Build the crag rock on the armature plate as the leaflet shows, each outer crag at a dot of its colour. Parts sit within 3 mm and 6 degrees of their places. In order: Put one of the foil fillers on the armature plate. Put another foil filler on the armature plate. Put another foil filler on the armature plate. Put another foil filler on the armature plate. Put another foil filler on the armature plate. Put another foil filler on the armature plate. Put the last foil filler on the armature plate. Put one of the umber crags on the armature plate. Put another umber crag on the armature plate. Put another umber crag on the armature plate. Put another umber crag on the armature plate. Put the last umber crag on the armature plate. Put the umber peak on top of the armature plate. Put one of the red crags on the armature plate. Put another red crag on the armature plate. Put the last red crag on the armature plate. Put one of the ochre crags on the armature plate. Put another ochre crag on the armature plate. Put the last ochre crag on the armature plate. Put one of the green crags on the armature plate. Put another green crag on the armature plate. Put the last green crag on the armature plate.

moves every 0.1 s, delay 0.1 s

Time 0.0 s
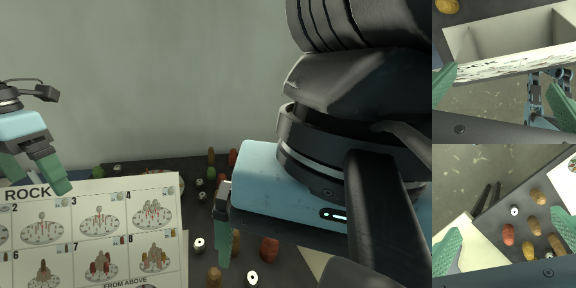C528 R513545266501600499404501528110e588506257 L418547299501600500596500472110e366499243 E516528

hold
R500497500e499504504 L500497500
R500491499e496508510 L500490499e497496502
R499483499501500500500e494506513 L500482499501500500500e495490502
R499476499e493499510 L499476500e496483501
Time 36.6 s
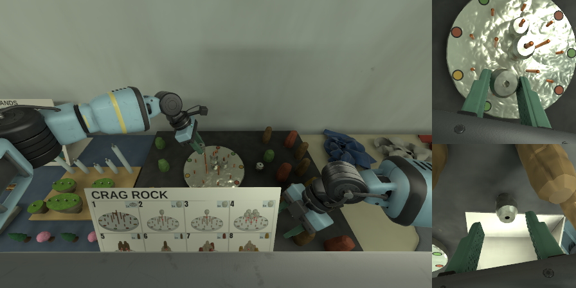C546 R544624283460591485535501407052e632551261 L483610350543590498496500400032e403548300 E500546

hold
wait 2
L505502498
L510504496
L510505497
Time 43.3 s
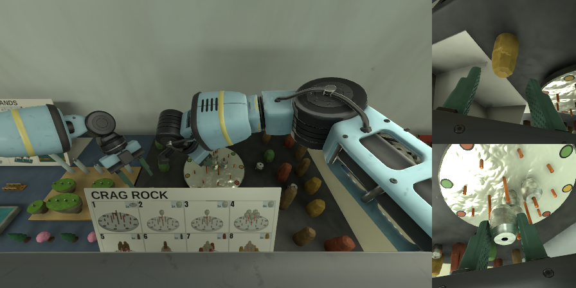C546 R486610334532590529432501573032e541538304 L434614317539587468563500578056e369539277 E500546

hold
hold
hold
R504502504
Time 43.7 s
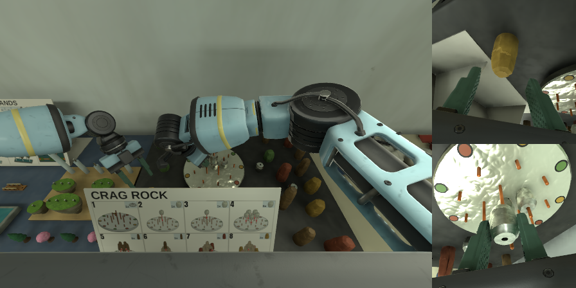C546 R485611334530591530429500571032e541539304 L434614317539587468563500578056e369539277 E500546

R508504509
R508506509
R505505505
R502505502
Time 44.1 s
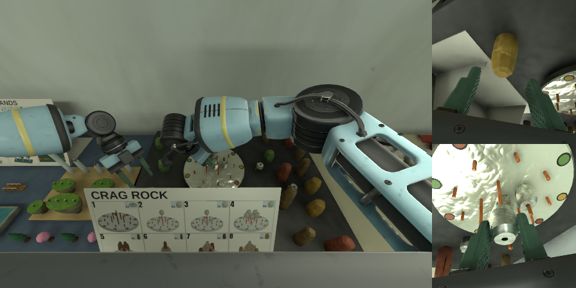C546 R487613337530591530429500571032e543540304 L434614316539587468563500578056e369539276 E500546

R500505501
R500507500
R500508500
R500506500
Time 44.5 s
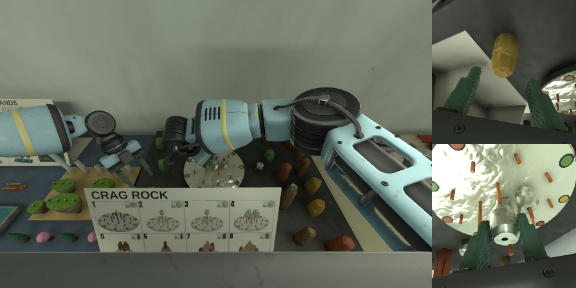C546 R488615338530591530430500571032e543541304 L434614317539587468563500578056e369539277 E500546

hold
hold
hold
R500510500
R500521500
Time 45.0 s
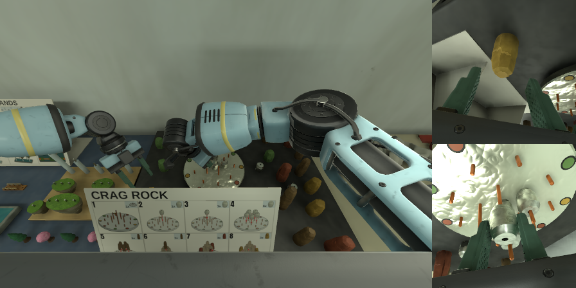C546 R488616338530591530430500571032e543542304 L434614317539587468563500578056e369539277 E500546

R500526500
R500524500
R500518500
R500511500
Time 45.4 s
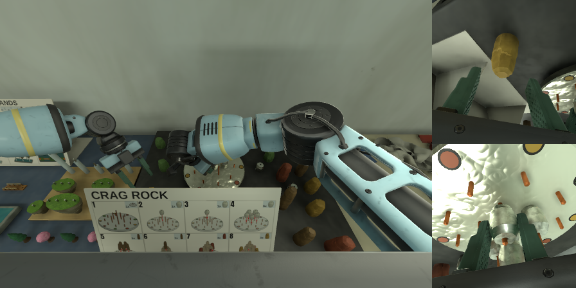C546 R488627337530591530430500571032e541548304 L434614317539587468563500578056e369539277 E500546

R500506500
R500503500500500500510
R500501500500500500505
R500498500
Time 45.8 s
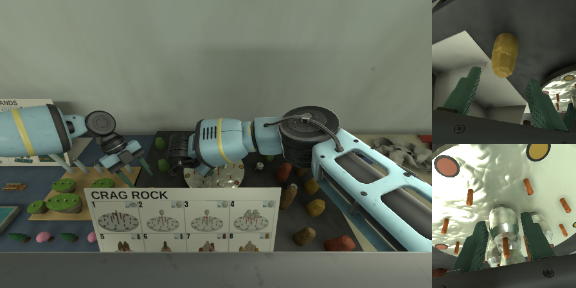C546 R488629338530591530430500571042e541550304 L434614317539587468563500578056e369539277 E500546

R500485500
R501470500499499501515
R507458501497495502500
R514455502496491503500
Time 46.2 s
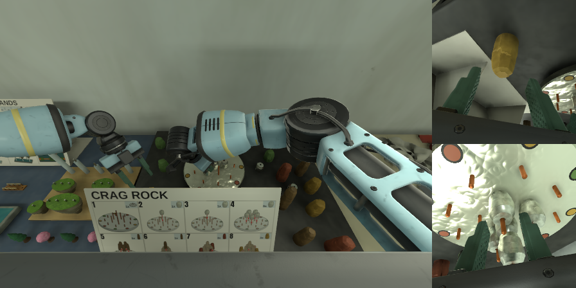C546 R488621338528591529428500570045e542546304 L434614317539587468563500578056e369539277 E500546

R527459504494489505500
R538468505493488505500
R548480507492486505500
R554492508491485505500
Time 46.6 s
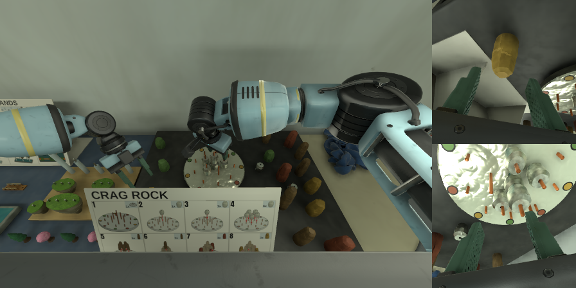C546 R504604340515596524416500554052e568534305 L434614317539587468563500578056e369539277 E500546

R557503508490484505500
R556510508490484505500
R554519507490485504500
R550526506490486502500
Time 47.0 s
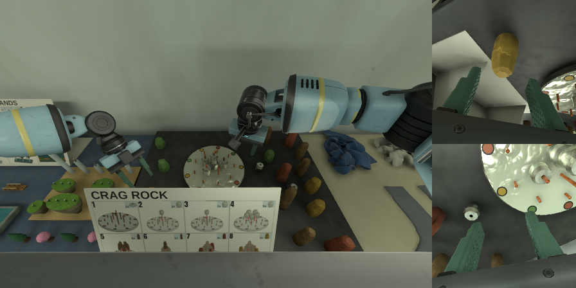C546 R528608343503599511406499533052e592538299 L434614317539587468563500578056e369539277 E500546

R542531505492488501500
R532533504494490501500
R520530502495493501500
R510523501497495500500
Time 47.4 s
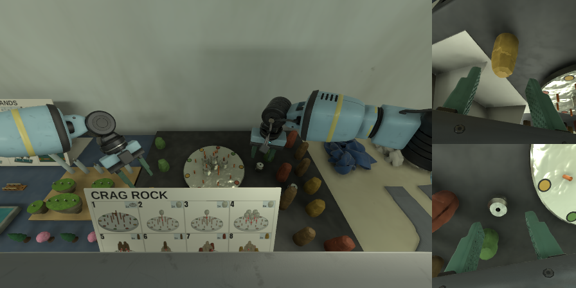C546 R543621344500600501402500518052e599546296 L434614316539587468563500578056e369539277 E500546

R503512500
R500504500
hold
hold
R499513499500500500496
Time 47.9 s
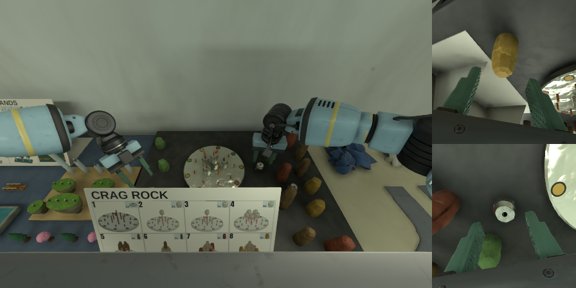C546 R544624345500600500401500516052e599548296 L434614317539587468563500578056e369539277 E500546

R499524499
R499524499499500500496
R499515500500500500496
R500509500500500500496e498501501
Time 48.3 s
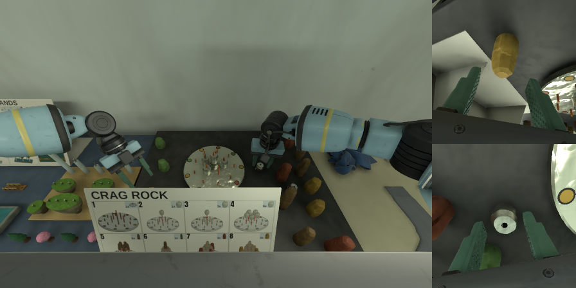C546 R543633344500600500401500516044e597553296 L434614316539587468563500578056e369539276 E500546

R500504500
R500501500
L500500500
R500501500500500500496
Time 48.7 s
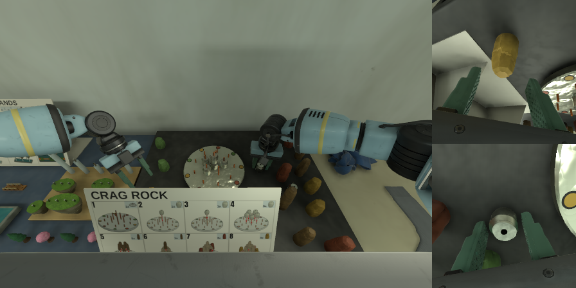C546 R543634344500600500401500516042e597552296 L434614316539587468563500578056e369539276 E500546

hold
R500500500500500500496
hold
R500500500500500500496
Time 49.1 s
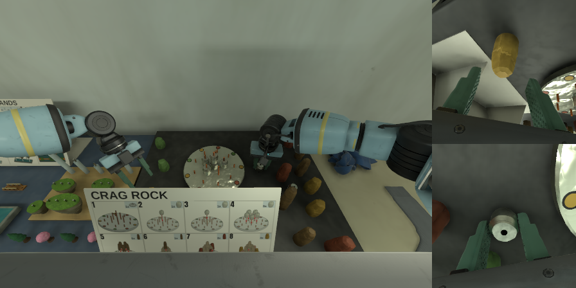C546 R543635344500600500401500516034e597552296 L434614316539587468563500578056e369539276 E500546

hold
R500500500500500500496
hold
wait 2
R499488500
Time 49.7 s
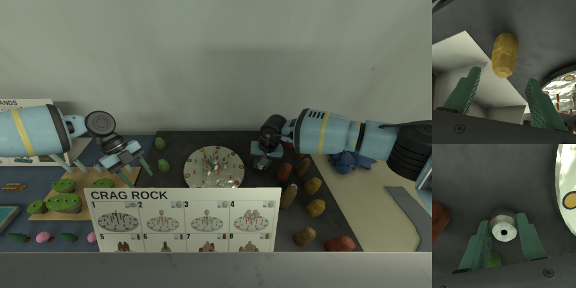C546 R543634344500600500401500516031e597552296 L434614316539587468563500578056e369539276 E500546

R496476501
R484470505
R470471508
R456472511
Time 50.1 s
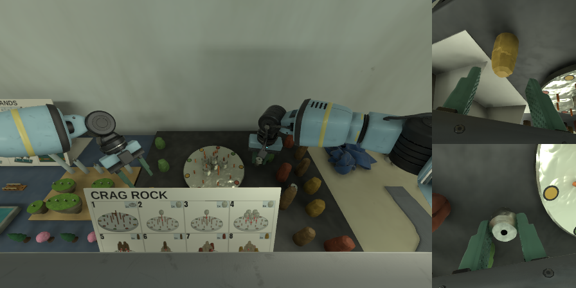C546 R538625345500600500401500516031e596549297 L434614316539587468563500578056e369539277 E500546

R449475514
R445478515
R445481514
R449485513
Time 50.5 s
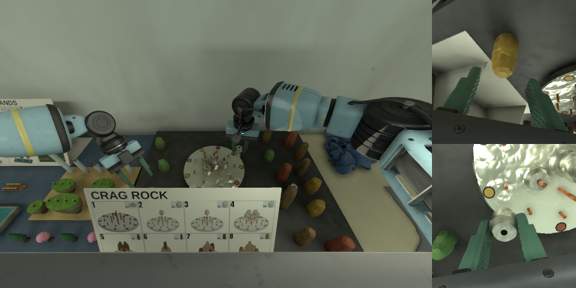C546 R516614351500600499401501516031e578545304 L434614316539587468563500578056e369539276 E500546

R455489512
R465494510
R476498507
R488500503
